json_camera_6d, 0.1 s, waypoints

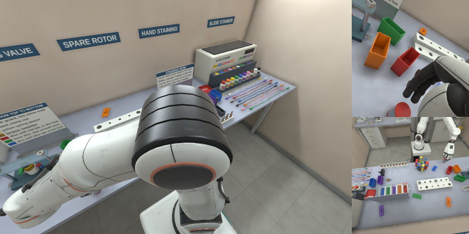R -380 295 593, 0 71 70, -20 -69 70, 41, tips 21 36 177, 34 98 178, 9 97 178, -14 57 93, -30 56 84. Base. Head -32 45. Camera 702, 0 -71 -70
{"arm": {"position": [-0.380, 0.295, 0.593], "rotation": [-0.980, 0.142, -0.143, -0.201, -0.688, 0.697], "gripper": 0.041, "thumb": [0.021, 0.036, 0.177], "index": [0.034, 0.098, 0.178], "middle": [0.009, 0.097, 0.178], "ring": [-0.014, 0.057, 0.093], "little": [-0.030, 0.056, 0.084]}, "base": [0.000, 0.000, 0.000], "head": [-0.551, 0.781]}

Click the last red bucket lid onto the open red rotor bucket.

{"arm": {"position": [-0.377, 0.313, 0.608], "rotation": [-0.979, 0.146, -0.143, -0.204, -0.688, 0.696], "gripper": 0.055, "thumb": [0.021, 0.028, 0.177], "index": [0.034, 0.105, 0.178], "middle": [0.009, 0.105, 0.178], "ring": [-0.014, 0.057, 0.093], "little": [-0.030, 0.056, 0.084]}, "base": [0.000, 0.000, 0.000], "head": [-0.542, 0.780]}
